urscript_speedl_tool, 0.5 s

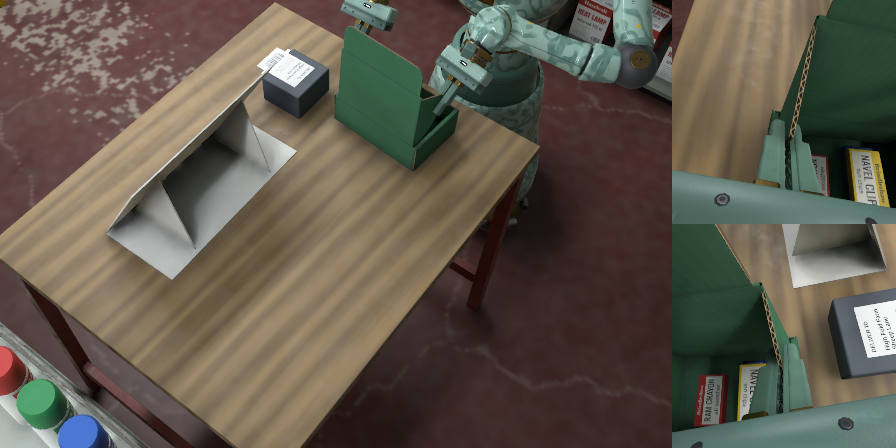R 43 1278 1292, -37 75 -54, -83 -1 56, 2. L 222 1301 1152, -56 63 -53, -68 0 73, 2. Base. Camera 1459, 0 84 55, 100 -1 0

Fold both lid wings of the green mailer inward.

speedl(in_tool([-0.061, -0.020, -0.002, -0.22, 0.53, 0.26]), a=5) # right
rq_move(254) # right
speedl(in_tool([-0.053, 0.021, 0.000, 0.25, 0.53, -0.23]), a=5) # left
rq_move(255) # left
set_base([0.000, 0.000, 0.000])
